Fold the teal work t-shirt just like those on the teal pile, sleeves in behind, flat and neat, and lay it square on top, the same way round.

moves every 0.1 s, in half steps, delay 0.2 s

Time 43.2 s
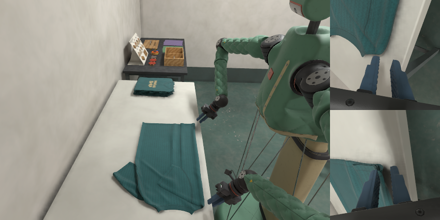C532 R559721571439579503579561496019e614616677 L553721405439579503579561496019e614612300

R483446506500500482500e497460506 L482448476500500482500
R471448505500500482500 L470448479500500482500
R463450507500500482500 L463450483500500482500
R455452510500500482500 L455452486500500482500
R451454511500500482500 L447454487500500482500
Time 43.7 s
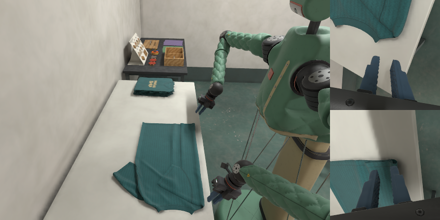C532 R556707574454589502589546496019e618604680 L550707398454589502589546496019e623600296

R443458513500500484500 L439456490500500482500
R437462512500500484500 L432460494500500484500e449500511
R430466514500500484500 L428466497498500484500e434502514
R426468513500500484500 L422468499498500484500e426502517
R426474513500500484500e445480483 L422474501500500484500
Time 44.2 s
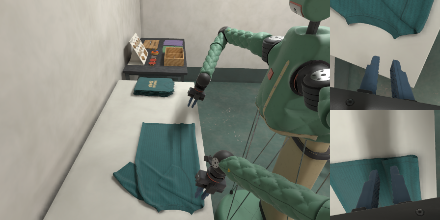C532 R543697576468595502595532496019e613598680 L537696395468595502595532496019e617598297

R426476513499502486500e444480481 L421476503499500486500
R428480513499502488500e446488479 L423480505499500488500
R437486512499500490500e448492477 L429484505499500490500
R463490507501500494500 L459490504
R490494503500500498500 L488494503
